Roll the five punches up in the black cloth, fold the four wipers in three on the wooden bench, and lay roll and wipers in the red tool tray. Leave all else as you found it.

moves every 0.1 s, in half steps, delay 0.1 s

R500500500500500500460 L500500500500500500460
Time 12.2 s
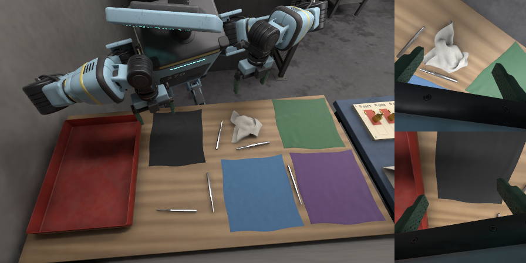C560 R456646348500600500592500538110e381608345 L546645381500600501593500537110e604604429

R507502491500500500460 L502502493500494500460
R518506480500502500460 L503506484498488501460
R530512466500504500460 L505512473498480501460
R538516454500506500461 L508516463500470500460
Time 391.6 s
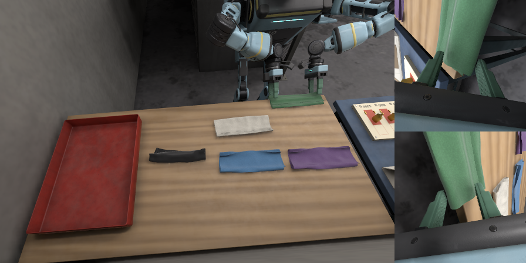C560 R588688402505564424505423436045e519615432 L642689407506564424495576564052e705613447

L500500500500500500494
R500500500500500500494
L500500500500500500494
R500500500500500500494
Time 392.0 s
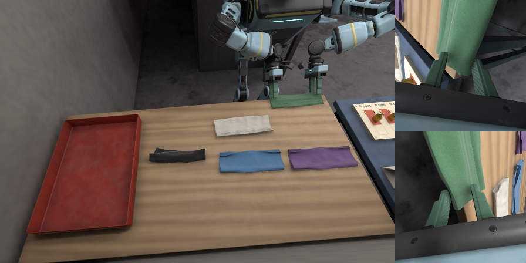C560 R588688402505564424505423436033e519615432 L642689407506564424495576564040e705613447

L500500500500500500494
R500500500500500500494
L500500500500500500494
R500500500500500500494
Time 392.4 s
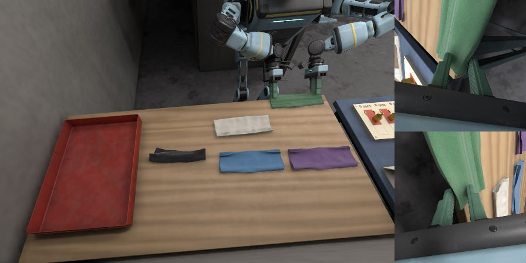C560 R588688402505564424505423436021e519615432 L642689407506564424495576564028e705613447

L500500500500500500494
R500500500500500500495
L500500500500500500494
R500500500500500500497
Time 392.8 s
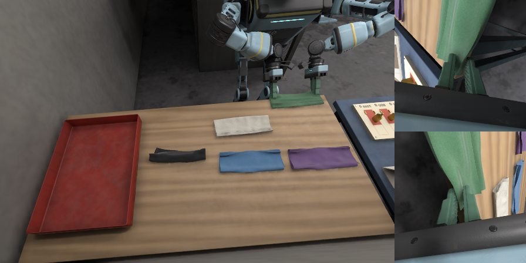C560 R588688402505564424505423436011e519615432 L642689407506564424495576564016e705613447

L500500500500500500497
R500500500500500500497
L500502500500500500497
hold
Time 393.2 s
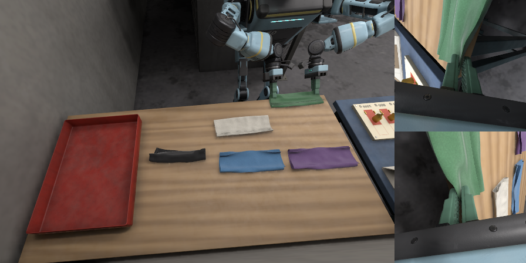C560 R588687403506564423505423436006e519615432 L642688407506564424495577564007e705613447

hold
hold
hold
R500488494 L501490497
R501474491 L500474494502500499504e503478509
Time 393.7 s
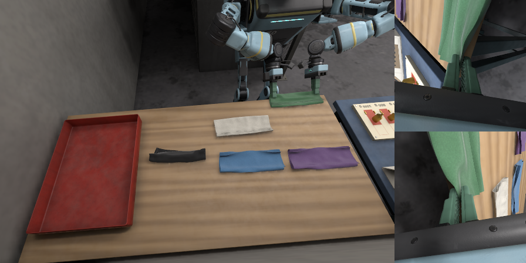C560 R588687403506564424505423436006e519615432 L642688407506564423495577564006e705613447

R500456483 L501458485e506468515
R501446478 L501446480e509462520
R502442476 L502442478e512466521
R502442478 L500442477e517482517
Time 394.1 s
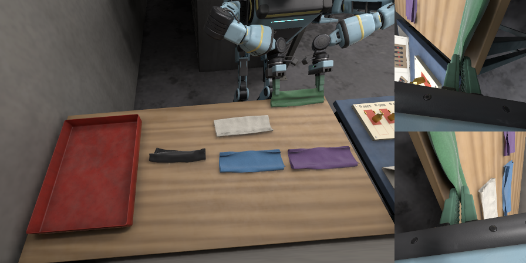C560 R588677399505564424505423436005e516610435 L642678404506564424495577564006e706607450

R501442480 L501442480e523494515
R501440480e484484514 L502440482
R503442484e482498509 L502440482e514484516
R501442485 L501442485e517498511
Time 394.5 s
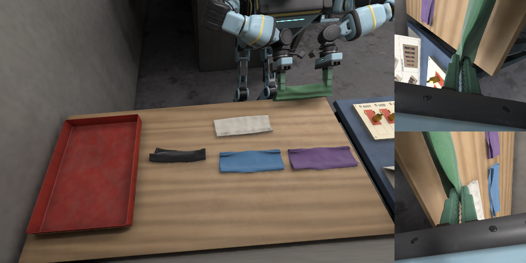C560 R589664395506564424505424436005e514604439 L643665399506564424495577564006e710603454

R501446485 L501446487e514498510
R501454487e492494507 L502454489
R501464491e492506501 L500464489
R499476492e493508498 L499474492e505502502
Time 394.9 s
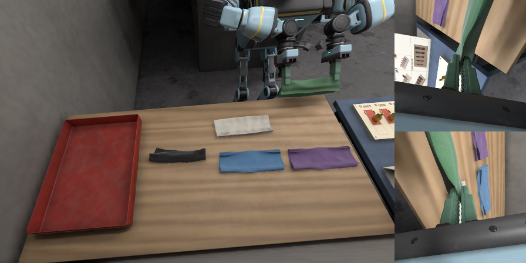C560 R589653392506564424505424436005e511602441 L643654397506564424495576564006e712601456

R500486496e497504499 L500486496
hold
hold
hold
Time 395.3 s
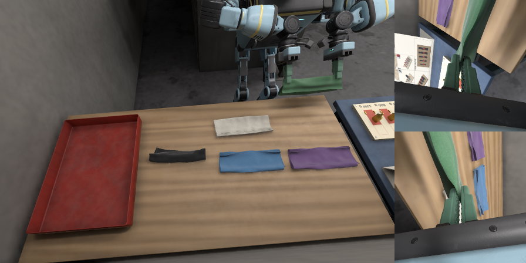C560 R589650391506564424505424436005e510603441 L643652396506564424495577564006e713601457

hold
hold
hold
hold
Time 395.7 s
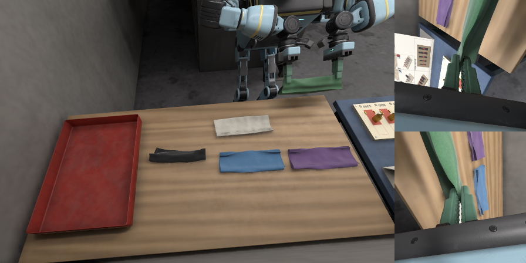C560 R589651391506564424505423436005e510603441 L643652396506564424495577564006e713601457

hold
hold
hold
hold
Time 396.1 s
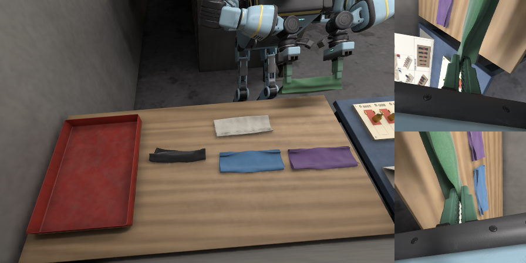C560 R589651391506564424505423436005e511603441 L643652396506564424495577564006e713601457

B501499500
B502497499
B505494497
B507491495
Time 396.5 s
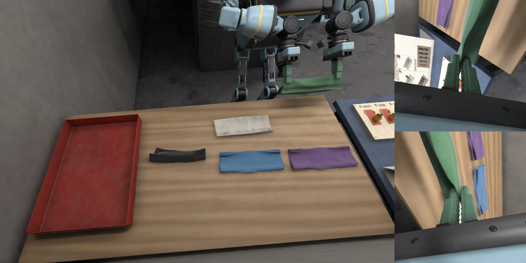C560 R588651391505564424505423436005e510603440 L642652395506564424496577564006e712601456

B510489494
B512486492
B514483491
B517480490
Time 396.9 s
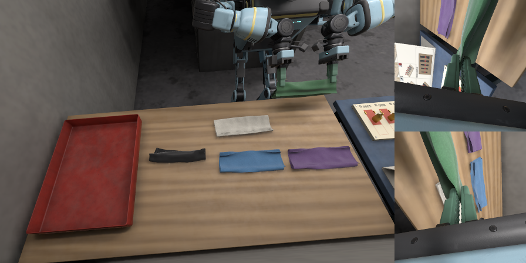C560 R580651386504564424503423436005e504603438 L634652389504564424497577564006e706601450

B519478489
B520476487
B522474486
B524471485
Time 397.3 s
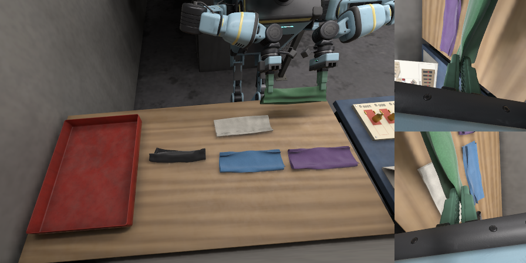C560 R565651378501564424501423436005e492603432 L619652379501564423499577564006e695601438

B526469484
B527467483
B528466482
B529465482
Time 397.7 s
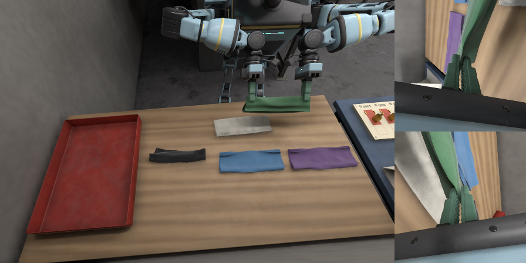C560 R544651367497564424498424436005e474603426 L599652366498564424502576564006e677601421

B530464481
B531462480
B532461480
L498500501 B533461480
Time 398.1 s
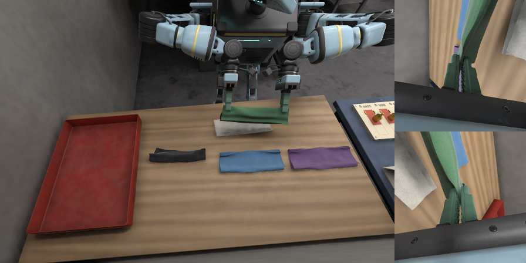C560 R519651357493564424494423436005e453603420 L573652352493564424506577564006e655601403

B533461480
B533460479
B533460479
B532460479
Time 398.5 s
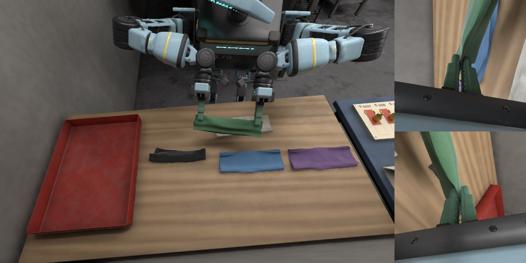C560 R492651347488564424490423436005e430603414 L545652339488564424510577564006e631601384

B532461480
B532462480
B531462480
B530463481
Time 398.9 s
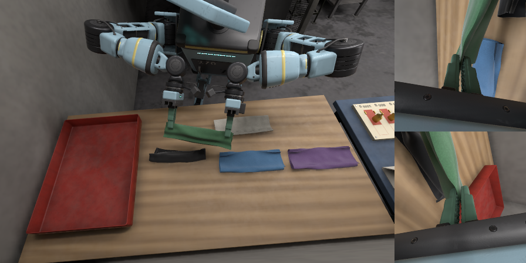C560 R464651339483564425486423437005e406603409 L517652328483564425514577563005e605601367

B529465482
B528467483
B527468483
B525469484
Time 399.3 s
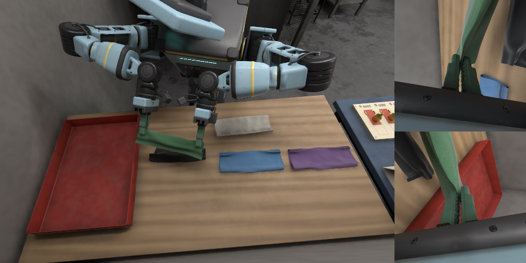C560 R439651333479564426482423438005e385603407 L492652319479564426518577562005e581601354

B524471485
B522474486
B520476487
B518479489
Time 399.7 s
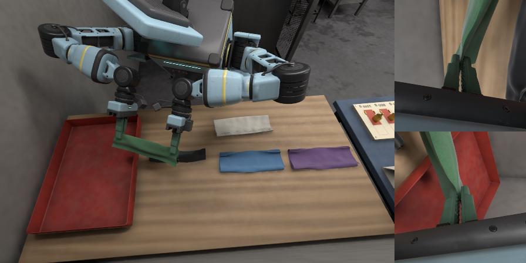C560 R419651330476564427480424439005e367603406 L470652313476564427521576561005e560601344

B516481490
B514483491
B512486493
B509489495
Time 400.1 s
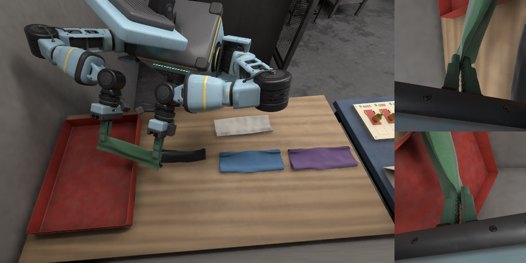C560 R405651328474564428478424440005e355603406 L456652310474564428522576560005e546601337

B507492496
B505495497
hold
hold
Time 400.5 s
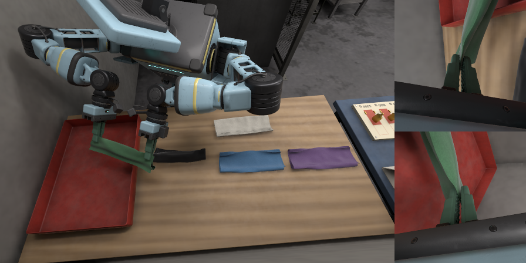C560 R400651327473564428477424440005e350603405 L451652309473564428523577560005e540601334

hold
hold
hold
hold
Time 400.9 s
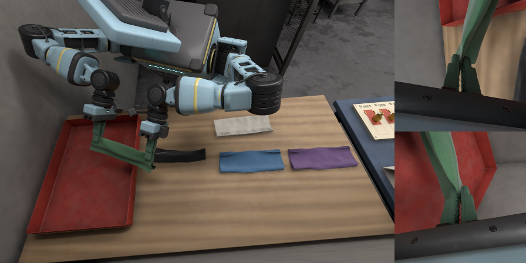C560 R400651327473564428477423440005e350603405 L451652309473564428523577560005e540601334

hold
R495500481500498500500 L496500484500498500500
R487500458498496501500 L490500467498496501500
R479502437498492501500 L484502451498492501500
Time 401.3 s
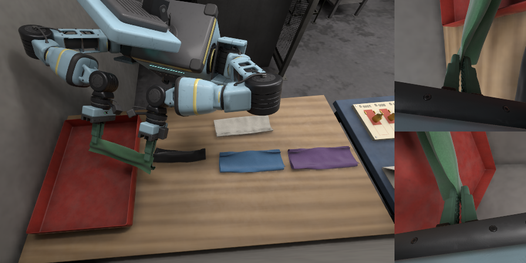C560 R399650325473564428478423440005e350603405 L451652307474564428522577560005e540602334

R475502426498490501500 L479502442498490501500
R469502422498488501500e500516489 L474500441498490501500
R468500424496488500500e501514491 L471500445498490501500
R465500428496488500500e502516489 L470500447496488501500
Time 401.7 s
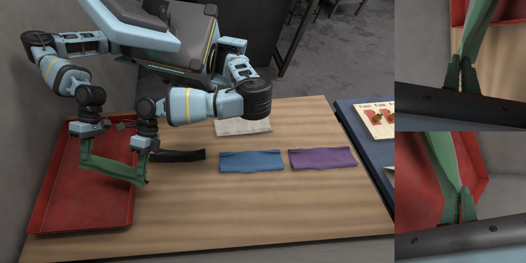C560 R393651308479563426483423439005e350607402 L446652294479563426517577561005e534604332

R463502428498486501500 L467500452496488501500
R459500430498486501500 L464500456496488501500
R456502433498486501500 L461502459498486501500
R448502434496484500500 L453502464498482501500e422506508
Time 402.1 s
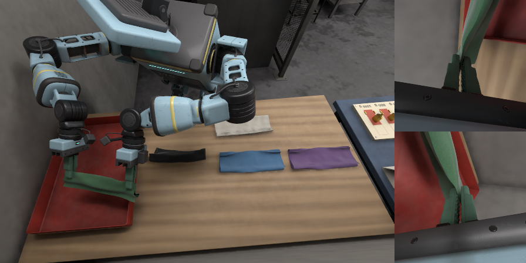C560 R385651293486562423489422439005e351611400 L438653284486562423511579561005e523606332

R439502433496480500500 L442502470498482501500
R433504435498478501500 L435500473496480500500
R433502435498480501500 L435502473496480500500
R441504439496482500500 L442504475498482501500
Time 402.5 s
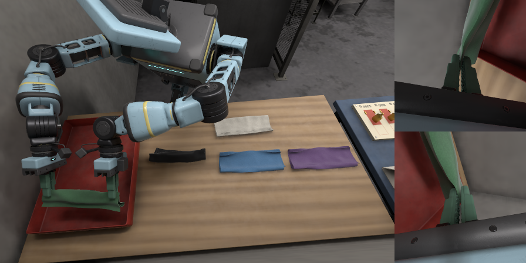C560 R371652278498561421498421439005e352617396 L425653277498561421502579561005e504609334

R450506446496484500500 L451506476498484501500
R469510456496488501500 L468510476496490500500
R485518465496494501500 L485518476494494500500
R497536474496498501500 L498536477
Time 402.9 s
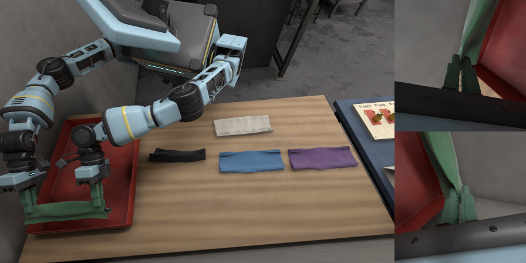C560 R362654267506559420504419441005e357625389 L416655271506559420496581559005e486616340

R501554480494500500500 L499554481496500500500
R501556485 L499556485496500500500
R501544491497500499500 L499542492496500500500
R501522497 L503522497
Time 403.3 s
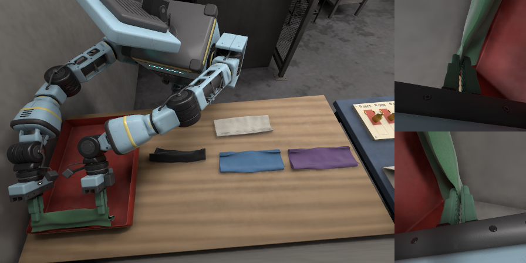C560 R362665263507557418504418444005e361633386 L416666268507557418496582556005e484623340

R500506500498500501500 L502508499
hold
hold
hold
hold
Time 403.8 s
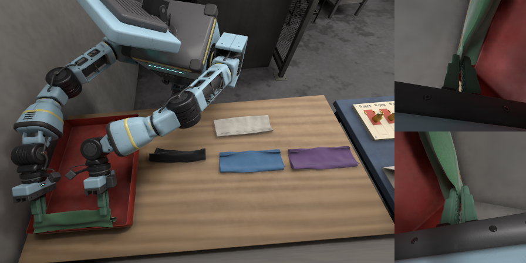C560 R362666263507556417504417444005e361634385 L416668267507556417496583556005e483624340

hold
R500506504 L500506504
R499512509 L499512509
R499520513 L499520513
R499526515 L499526513
R499530513502498499500 L500530513503500501500
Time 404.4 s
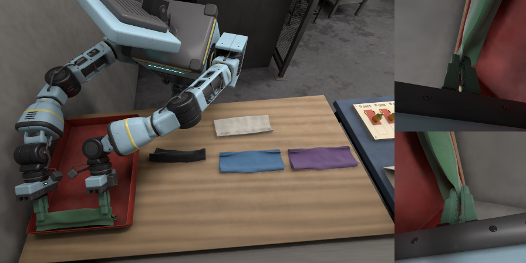C560 R362669265506556417504417444005e358635387 L416670269507556417496583556005e484625340

R500528513504498500500 L500528513504500500500
R498522518507500502500 L498522518506500500500
R497514527509500501500e484482514 L497516527509500501500
R497512531511500500500e483482517 L497512531509500501500
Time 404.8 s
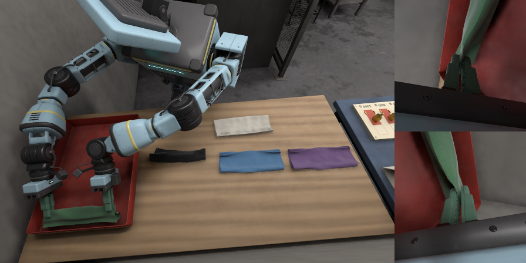C560 R362675268507558419505419442005e356636389 L416676272507558419496581558005e484627339

R498514530511500500500 L498514530509500501500
R500520523509500501500 L498520524511498500500
R498524518509500501500 L500524517511498500500
R498524507509500501500 L498524507509500501500
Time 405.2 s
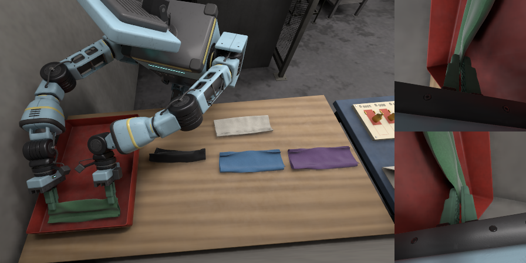C560 R361678274506564423505423436005e352634392 L415679279506564424495577564005e485627339

R502522499509500501500 L499522498507500502500
R502518495506500500500 L502520493507500502500
R500514494504500500500 L502516495
R500508496
